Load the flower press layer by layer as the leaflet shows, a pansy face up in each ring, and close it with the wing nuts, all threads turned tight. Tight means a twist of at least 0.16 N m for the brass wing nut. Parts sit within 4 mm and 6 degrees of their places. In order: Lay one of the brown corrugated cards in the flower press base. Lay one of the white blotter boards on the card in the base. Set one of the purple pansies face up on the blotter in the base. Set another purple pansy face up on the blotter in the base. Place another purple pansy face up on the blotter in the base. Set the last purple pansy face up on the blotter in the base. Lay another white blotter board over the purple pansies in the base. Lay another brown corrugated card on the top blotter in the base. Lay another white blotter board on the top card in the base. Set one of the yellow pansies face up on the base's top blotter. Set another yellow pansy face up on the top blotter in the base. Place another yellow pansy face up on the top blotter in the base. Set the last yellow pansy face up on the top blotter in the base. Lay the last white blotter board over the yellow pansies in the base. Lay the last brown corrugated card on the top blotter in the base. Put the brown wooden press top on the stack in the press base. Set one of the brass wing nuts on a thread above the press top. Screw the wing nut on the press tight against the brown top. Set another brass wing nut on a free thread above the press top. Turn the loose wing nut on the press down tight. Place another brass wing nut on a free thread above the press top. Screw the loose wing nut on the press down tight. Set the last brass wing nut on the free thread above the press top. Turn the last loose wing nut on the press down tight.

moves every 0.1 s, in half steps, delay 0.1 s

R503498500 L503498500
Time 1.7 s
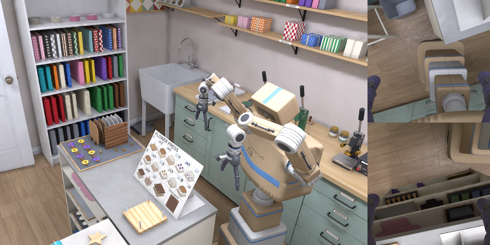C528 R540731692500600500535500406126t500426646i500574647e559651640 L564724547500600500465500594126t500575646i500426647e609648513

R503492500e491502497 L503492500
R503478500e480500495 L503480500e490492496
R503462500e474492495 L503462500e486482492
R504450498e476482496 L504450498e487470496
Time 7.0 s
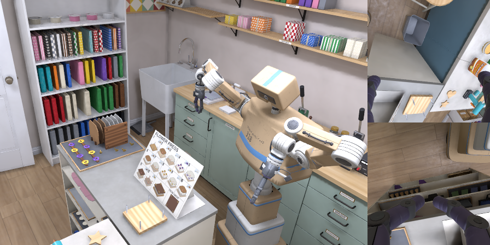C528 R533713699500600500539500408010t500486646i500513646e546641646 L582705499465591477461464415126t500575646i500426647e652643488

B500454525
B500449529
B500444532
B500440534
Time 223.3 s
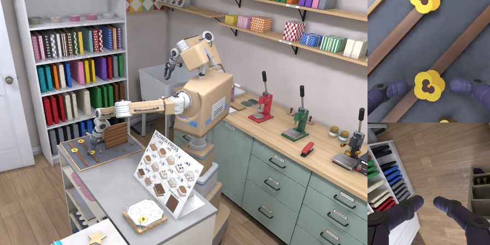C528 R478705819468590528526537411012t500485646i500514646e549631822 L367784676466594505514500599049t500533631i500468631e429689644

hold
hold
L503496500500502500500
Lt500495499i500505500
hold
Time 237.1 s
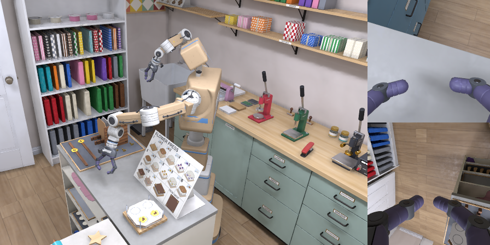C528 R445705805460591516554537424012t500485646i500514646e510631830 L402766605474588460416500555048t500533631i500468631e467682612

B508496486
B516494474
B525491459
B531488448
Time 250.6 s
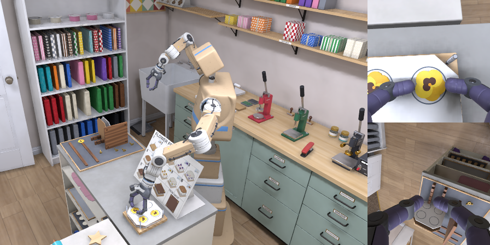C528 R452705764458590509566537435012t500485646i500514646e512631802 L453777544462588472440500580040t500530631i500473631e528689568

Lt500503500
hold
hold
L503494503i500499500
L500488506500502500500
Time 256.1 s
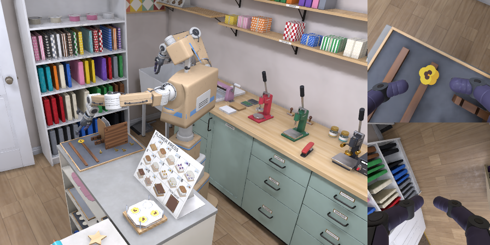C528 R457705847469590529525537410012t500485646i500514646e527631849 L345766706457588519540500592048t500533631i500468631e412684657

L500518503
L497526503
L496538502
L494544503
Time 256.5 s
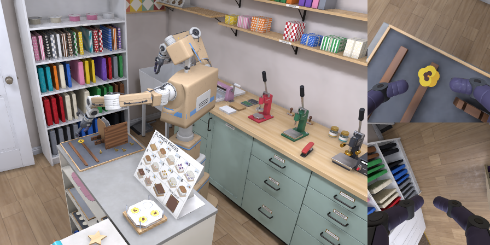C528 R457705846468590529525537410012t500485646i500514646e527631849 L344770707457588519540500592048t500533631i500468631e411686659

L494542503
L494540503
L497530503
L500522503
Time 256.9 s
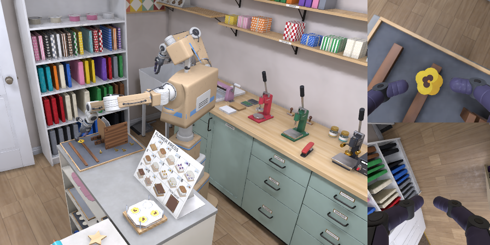C528 R457705846468590529525537410012t500485646i500514646e527631849 L342781707457588519540500592048t500533631i500468631e409691663

L501512501
L501502501
hold
L503496500
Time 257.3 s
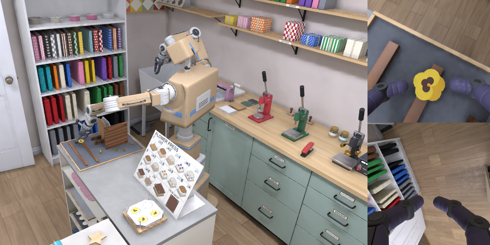C528 R457705846468590529525537410012t500485646i500514646e527631849 L342784708457588519540500592048t500533631i500468631e409692664

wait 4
L501496501
hold
L503496503
hold
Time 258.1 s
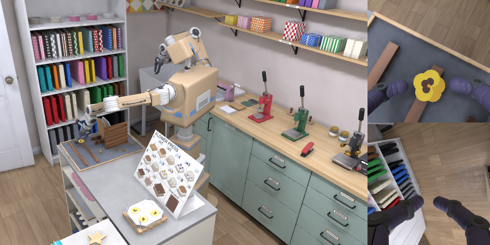C528 R457705846468590529525537410012t500485646i500514646e527631849 L342784708457588519540500592048t500533631i500468631e409692664

hold
hold
Lt500495499i500505499
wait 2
Lt500494500i500505500
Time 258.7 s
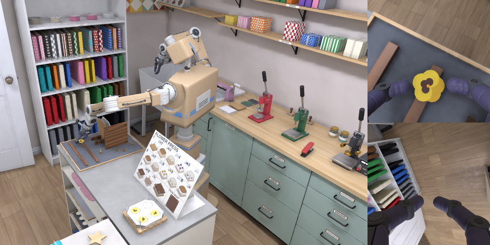C528 R457705846468590529525537410012t500485646i500514646e527631849 L342784708457588519540500592040t500529630i500472630e409692664

Lt500494500i500505500
Li500505500
Lt500500501i500502500
Lt500501499i500504498
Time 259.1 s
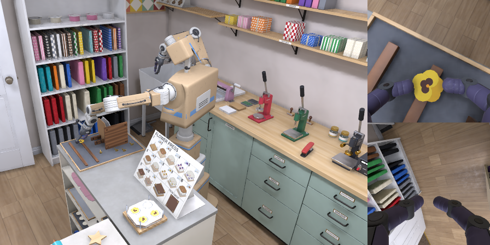C528 R457705846468590529525537410012t500485646i500514646e527631849 L342784708457588519540500592033t500524630i500474631e409692664

Lt500499498i500506497
Lt500500499i500503499
L503494500t500498499
L503490500
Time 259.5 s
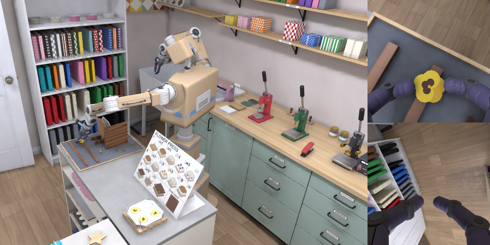C528 R457705846468590529525537410012t500485646i500514646e527631849 L342784708457588519540500592033t500526630i500476630e409692664

L503478508t500497499
L506460520500498500500i500503499
L509440539499494499500
L513422562499490499500
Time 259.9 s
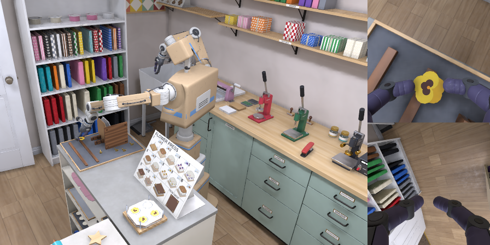C528 R457705846469590529525537411012t500485646i500514646e527631849 L342779710457588519539500592032t500525630i500476630e409690664

L513404585500486500500
L516398596499484501500
L516400596497484500500i500505498
L515410586499486499500t500497499
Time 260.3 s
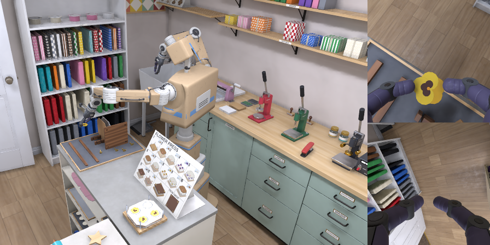C528 R457705847469590529525537410012t500485646i500514646e527631849 L345757730455588513528500596032t500525630i500476630e405680677

R503498500 L514428566500490500500i500506498
L511450544500492500500t500496499
L508472524
L504488510i500507498
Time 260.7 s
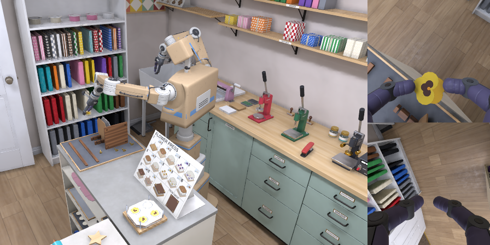C528 R457705847468590529525537410012t500485646i500514646e527631849 L347747740454588511523500597032t500525630i500476630e405675686

hold
hold
hold
B499500503
B497500513
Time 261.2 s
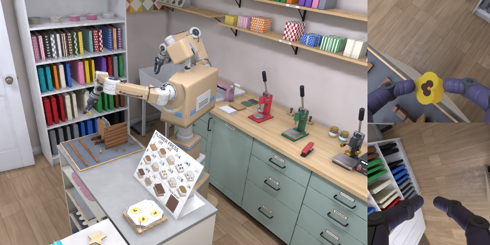C528 R457705847468590529525537410012t500485646i500514646e527631849 L347746741454588511523500597032t500525630i500476631e405674688

B493500526
B489501540
B486501552
B483501563
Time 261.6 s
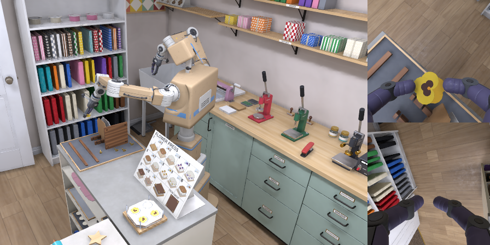C528 R449705837465590525535537414012t500485646i500514646e520631847 L352746719453588505511500599032t500525630i500476631e416674673

B481501569
B480500575
B479500576
B480501573
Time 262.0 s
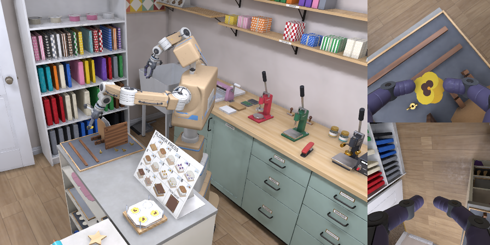C528 R439705816461590517552537423012t500485646i500514646e505631841 L369746680453588496491500600032t500525630i500476631e441674649

B481501571
B483500563
B485501553
B489501541
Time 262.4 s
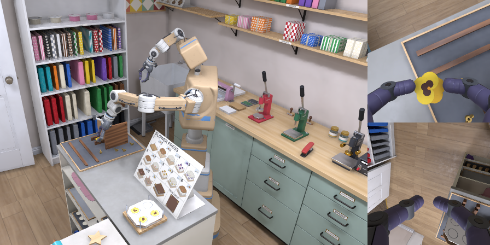C528 R434705798459590510564537433012t500485646i500514646e496631834 L388746652455588488474500597032t500525630i500476631e461674635

B492500527
B496500513
B500502509
B503505517
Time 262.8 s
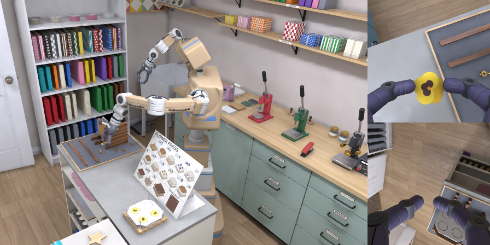C528 R433705790458590507569537438012t500485646i500514646e492631830 L397746642456588485467500595032t500525630i500476631e474674629

B504510531
B505514545
B506517556
B507520565
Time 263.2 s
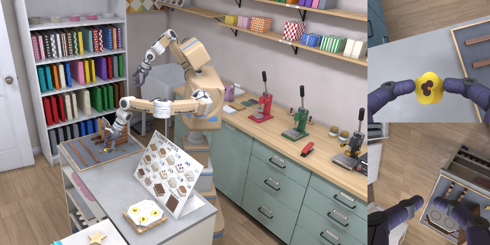C528 R427705775458591503575537445012t500485646i500514646e483631822 L406746623458588480458500591032t500525630i500476631e482674620

B508522572
B508522574
B507522575
B507522573
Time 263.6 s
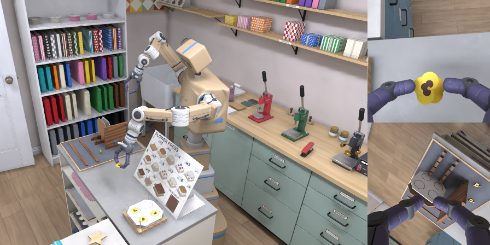C528 R419705740458591494585537462012t500485646i500514646e464631800 L430746588463588472439500580032t500525630i500476631e505674601

B507521567
B506518560
B505514549
B504511537
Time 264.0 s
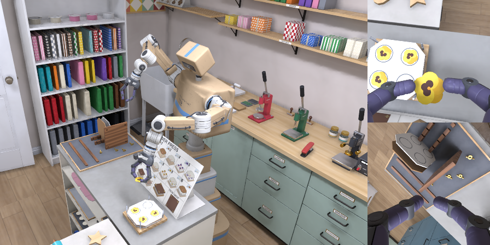C528 R419705709460591486590537479012t500485646i500514646e451631775 L458746562469588465426500567032t500525630i500476631e530674589

B502507522
hold
hold
hold
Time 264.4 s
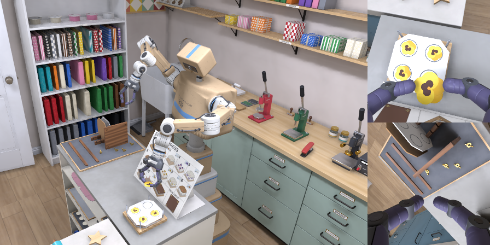C528 R420705701461590484591537484012t500485646i500514646e448631766 L468746556470588464422500563032t500525630i500476631e541674586

hold
hold
hold
hold
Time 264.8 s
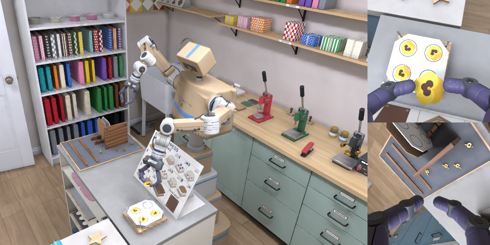C528 R420705701461590484591537484012t500485646i500514646e448631765 L467746556471588464422500563032t500525630i500476631e540674586

hold
L502508504
L504522504
L506544506
L506562506
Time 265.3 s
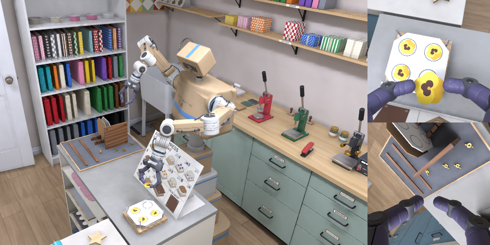C528 R420705701461590484591537484012t500485646i500514646e448631766 L468750556471588464422500563032t500525630i500476631e540677585

L504574504
L503574503499498501500
L501562501
L500542500
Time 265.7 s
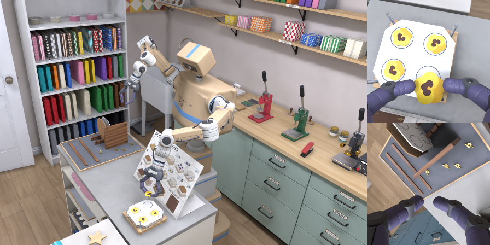C528 R420705701461590484591537484012t500485646i500514646e448631766 L468764556471588463422500562032t500525630i500476631e539683585

L500524500
L500512500
hold
hold
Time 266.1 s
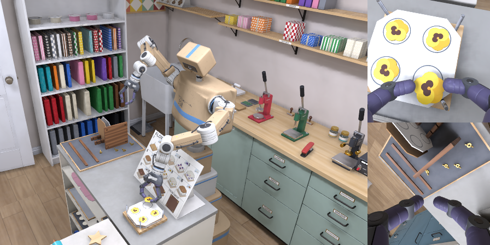C528 R420705701461590484591537484012t500485646i500514646e448631766 L468771556471588463421500562032t500525630i500476631e538687585

hold
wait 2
L503498503
L504498501
hold
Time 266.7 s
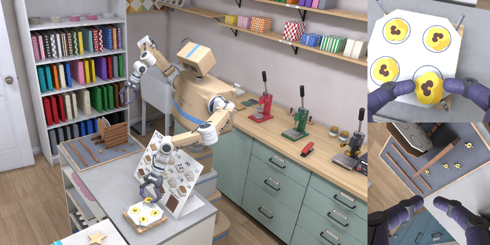C528 R420705701461590484591537484012t500485646i500514646e448631766 L468771556471588463421500562032t500525630i500476631e539688585

hold
hold
L499500501
L497504500
L497510497
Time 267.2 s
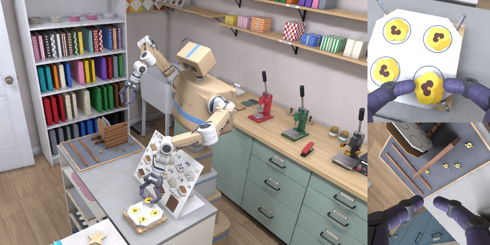C528 R420705701461590484591537484012t500485646i500514646e448631766 L468772555471588463421500562032t500525630i500476631e539688585

L496516496
L497518497
L497514497
L499510499
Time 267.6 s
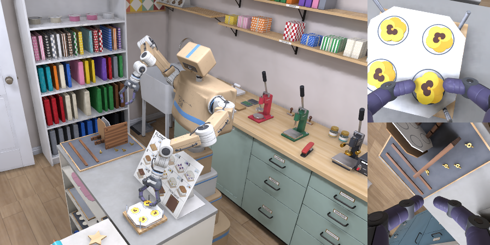C528 R420705701461590484591537484012t500485646i500514646e448631766 L467776554471588463421500562032t500525630i500476631e537690586

hold
L502498504
hold
hold
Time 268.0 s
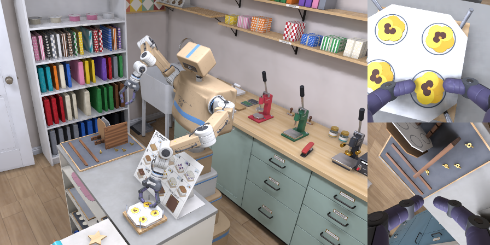C528 R420705701461590484591537484012t500485646i500514646e448631766 L466777554471588463421500562032t500525630i500476631e536691586

hold
R493506507503496497500t500502499i500498499 Lt500498499i500503499
R481516515507488496500t500506498i500492497 Lt500501500i500501500
R462532525511478491500t500502499i500498499 Lt500502500i500498500
R444548535517470488500t500505499i500493498 L500492503500502500500t500505500i500495500
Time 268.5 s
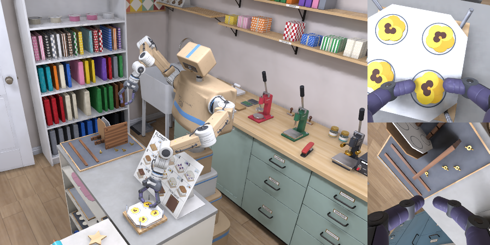C528 R418707702463592485593536488008t500487645i500512645e446632766 L467777554471588463421500562032t500525630i500476631e536691586

R427562544521460484500t500497501i500504502 L501478499501504499500t500508501i500491501
R415572551522452480500t500501500i500498500 L501460493503506497500
R411576553522446477500t500497501i500505502e454560481 L501438479507514493500t500503500i500495500
R411578553521446478500t500498501e454570461 L501418467510522490500
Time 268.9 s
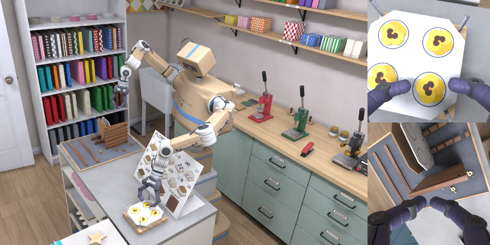C528 R403720710478597490595523519005t500488645i500510645e438641768 L466773553471589465423500564046t500532631i500470632e537689586

R420570548517452480500e464566448 L502416460511526488500
R434558542514460483500e473564435 L503424462510526490500
R455538529508470489500 L501446473507518493500
R476522516503482494500 L501468487504510496500
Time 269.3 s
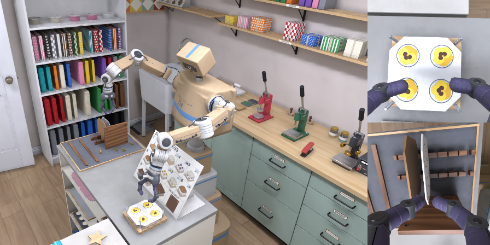C528 R385736722499600499584502555009t500487646i500513646e429656757 L466756544472593477437500578048t500533630i500468631e530679590

R490508507501492499500 L503482497
L506492503
hold
hold
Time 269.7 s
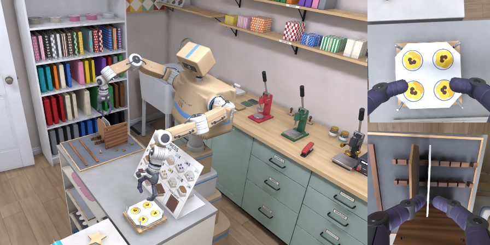C528 R383738723501600500580500560010t500487646i500513646e429658755 L465753543473594479439500579048t500533630i500468631e528679592

hold
hold
L506498506
R506500503 L507500507
hold
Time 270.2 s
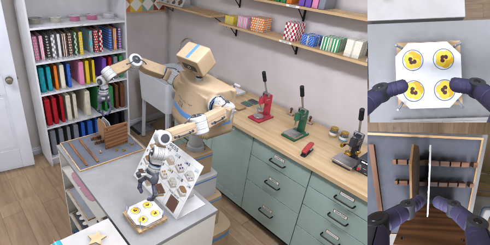C528 R383738723500600500580500559010t500487646i500513646e429658755 L466754543473594479439500579048t500533630i500468631e528679592

R506498503 L506498506
hold
hold
Lt500502501i500498501
Lt500515507i500485508
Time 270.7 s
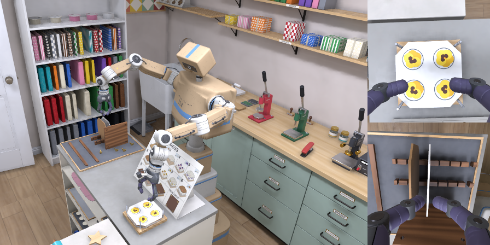C528 R383738722500600500580500559010t500487646i500513646e429658755 L466754543473594479439500579048t500533630i500468631e529679591

Lt500539508i500460510
Lt500554500i500444501
Lt500550491i500445489
hold
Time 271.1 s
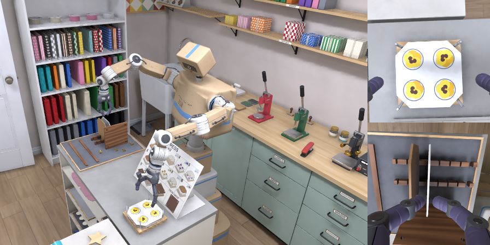C528 R383738722500600500580500559010t500487646i500513646e429658755 L466754543473594479439500579126t500578637i500422640e529679591

Lt500516491
hold
hold
R503506503
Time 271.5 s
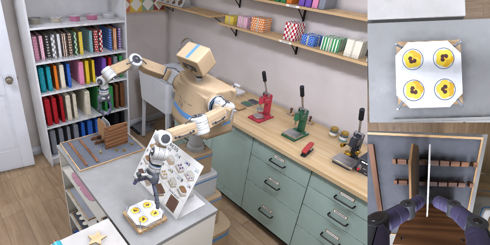C528 R383738722500600500580500559010t500487646i500513646e429658755 L466754543473594479439500579126t500601627i500398629e529679591

R503514503
R503526503
R503534503
R504536501e489534497
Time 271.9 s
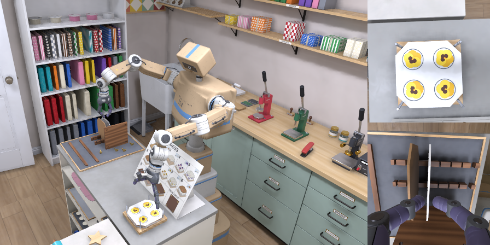C528 R383743722500600500580500559010t500487646i500513646e428660755 L466754543473594479439500579126t500602626i500398629e529679591

R504530504e489532497
R504520504
R503508503
R504502501
